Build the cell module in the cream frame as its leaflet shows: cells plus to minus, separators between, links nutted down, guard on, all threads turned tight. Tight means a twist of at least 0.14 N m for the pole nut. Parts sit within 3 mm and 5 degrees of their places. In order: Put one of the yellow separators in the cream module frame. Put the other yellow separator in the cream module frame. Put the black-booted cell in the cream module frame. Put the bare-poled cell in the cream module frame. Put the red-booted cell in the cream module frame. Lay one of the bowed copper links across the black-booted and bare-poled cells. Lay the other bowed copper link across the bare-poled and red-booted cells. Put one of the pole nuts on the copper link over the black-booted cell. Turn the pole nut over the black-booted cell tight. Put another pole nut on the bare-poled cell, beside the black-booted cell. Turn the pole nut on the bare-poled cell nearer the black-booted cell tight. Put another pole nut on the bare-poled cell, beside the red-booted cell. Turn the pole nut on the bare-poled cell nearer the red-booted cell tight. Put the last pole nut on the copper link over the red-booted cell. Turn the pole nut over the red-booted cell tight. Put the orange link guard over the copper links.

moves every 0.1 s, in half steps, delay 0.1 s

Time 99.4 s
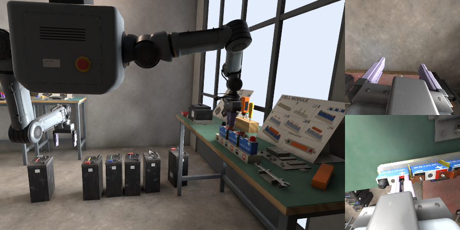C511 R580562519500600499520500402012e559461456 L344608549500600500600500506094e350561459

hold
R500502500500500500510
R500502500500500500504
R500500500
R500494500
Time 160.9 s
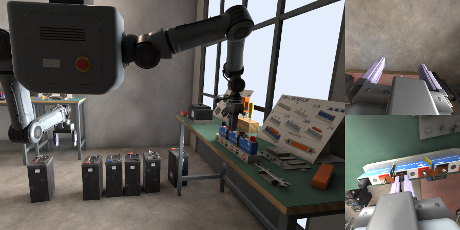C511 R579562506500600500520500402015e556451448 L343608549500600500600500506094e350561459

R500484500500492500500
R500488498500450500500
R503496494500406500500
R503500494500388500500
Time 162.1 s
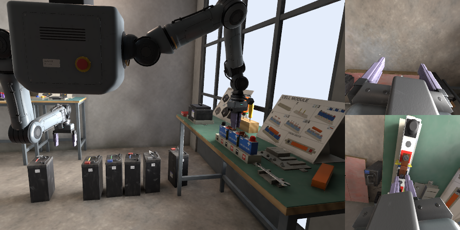C511 R582560505500600500570500572016e550438458 L343608549500600500600500506094e350561459

R503498507500384500500
R503500507500384500500
R501502504500392500500
R499508504500434500500
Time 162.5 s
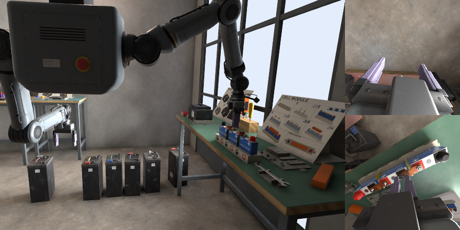C511 R582560506500600500490500599016e547434466 L343608549500600500600500506094e350561459

R500512502500478500500
R500510500
R500504500500500500484
hold
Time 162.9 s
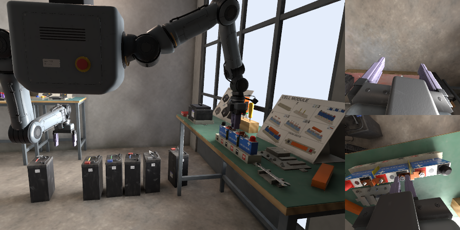C511 R582562507500600499480501598016e548435467 L343608549500600500600500506094e350561459

hold
hold
R500498498500510500500
R501500496500550500500e504504486
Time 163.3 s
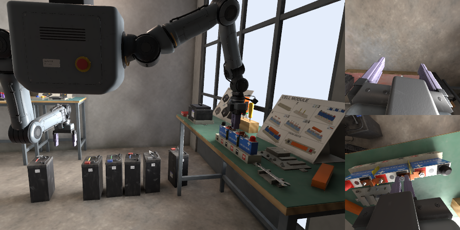C511 R582562507500600500483500598012e548435467 L343608549500600500600500506094e350561459

R501500494500594500500
R499500494500612500500
R497500493500616500500
R497500493500616500500e512516469
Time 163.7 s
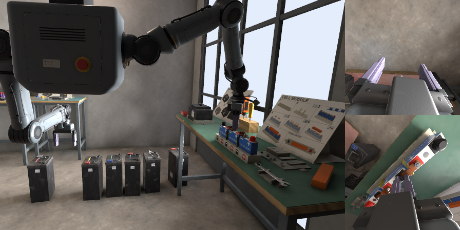C511 R582562505500600500559500581012e551439459 L343608549500600500600500506094e350562459

R495500495498616500500
R494500497498616500500
R492500499500616500500
R492500501500616500500
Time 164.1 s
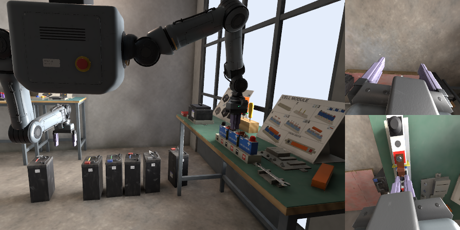C511 R581562504500600500600500505012e553443453 L343608549500600500600500506094e350561459

R494500501500616500500
R493500503500616500500
R493500505500616500500
R495500505500616500500
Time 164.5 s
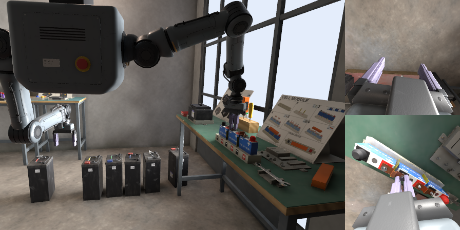C511 R579562505500600500566499425012e555449449 L343608549500600500600500506094e350561459

R497500506500608500500
R497500504502566500500
R500500502502522500500
hold
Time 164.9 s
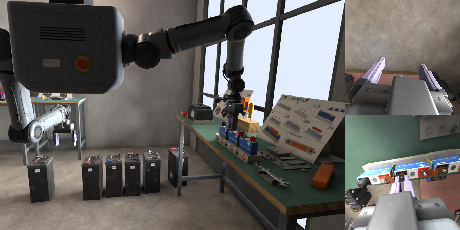C511 R579562506500600500520500402012e556452447 L343608549500600500600500506094e350561459

hold
R500500500500500500510
R500500500500500500504
R500498500
R500490500
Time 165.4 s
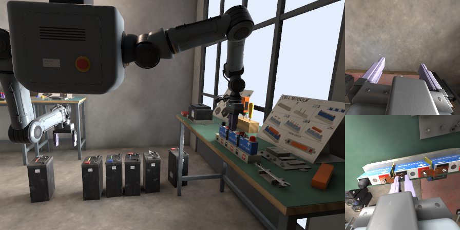C511 R579562506500600500519500402022e556452447 L343608549500600500600500506094e350561459

R500484502500490500500
R502488498500450500500e493480507
R503496494500406500500
R503500492500388500500
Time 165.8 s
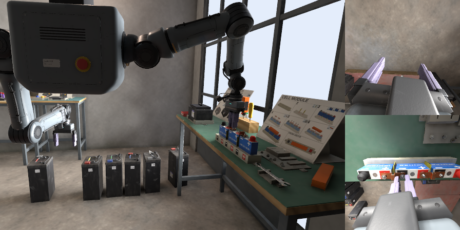C511 R579560505500600500555500416016e555448448 L343608549500600500600500506094e350561459

R505500495500384500500
R507500497500384500500
R507500497500384500500
R508500499500384500500
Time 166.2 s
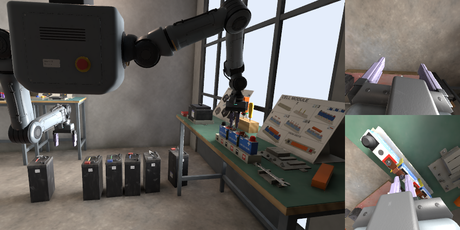C511 R580560504500600500600500490016e553443452 L343608549500600500600500506094e350561459

R508500501500384500500e488476531
R506500503500384500500
R505498505500384500500
R505500505500384500500
